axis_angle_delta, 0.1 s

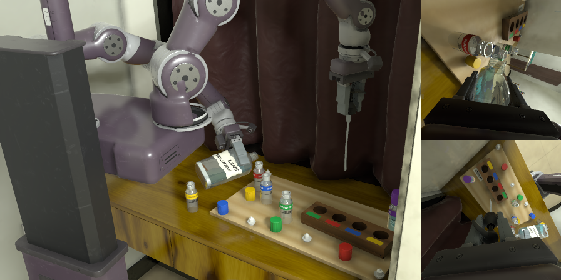R 359 -483 340, -1 1 -100, -81 58 1, 30. L 372 -181 111, -56 -61 -56, -39 -41 83, 56. Base. Camera -734 -704 770, 79 44 -42, 46 -88 -6

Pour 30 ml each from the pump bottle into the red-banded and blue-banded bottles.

right position: 0.0 0.0 0.0; gripper: 2.4
left position: 0.0 0.0 0.0; rotation: 0.46 0.89 0.03 0.2; gripper: 4.6
base: 0.0 0.0 0.0
